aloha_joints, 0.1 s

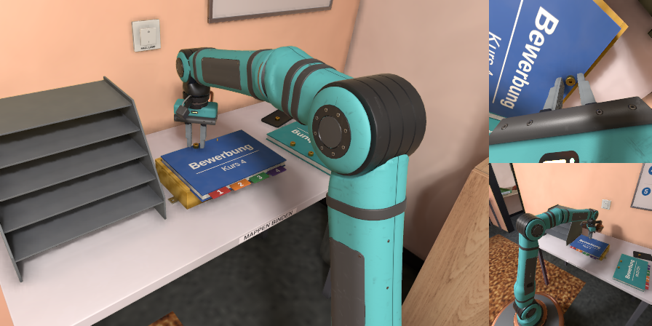R joints 15 14 92 0 74 34, 762 -187 95, 0 0 -100, 75 66 0, 26. Base. Camera 60 382 641, 56 -62 -56, -70 -70 8
[0.260, 0.236, 1.609, -0.002, 1.295, 0.594, 0.23, 0.000, 0.000, 0.000]

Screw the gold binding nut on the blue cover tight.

[0.263, 0.236, 1.611, 0.006, 1.291, -0.100, 0.23, 0.000, 0.000, 0.000]
